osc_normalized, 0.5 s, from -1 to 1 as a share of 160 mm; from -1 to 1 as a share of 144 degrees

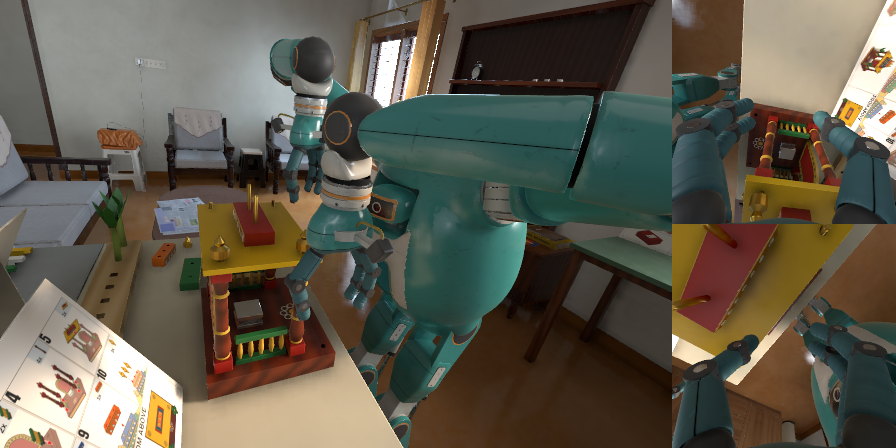R 346 2 353, -2 -3 -100, -74 -68 3, 56, tips 0 -37 146, 12 36 147, -12 36 147. L 381 260 274, 0 -1 -100, 98 17 0, 66, tips 0 42 145, 12 -41 147, -12 -41 147. Base. Camera 541 579 539, -40 -83 -38, -92 38 12

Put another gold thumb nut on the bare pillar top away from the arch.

[-0.067, -0.735, -0.069, 0.002, 0.001, 0.043, 0.08, 0.000, 0.000, 0.000, 0.000, 0.000, 0.000, 0.000, 0.000, 0.000, 0.000, 0.000, 0.000, 0.000, 0.000, 0.000, -0.05, 0.000, 0.000, 0.000, 0.000, 0.000, 0.000, 0.000, 0.000, 0.000, 0.000, 0.000, 0.000]
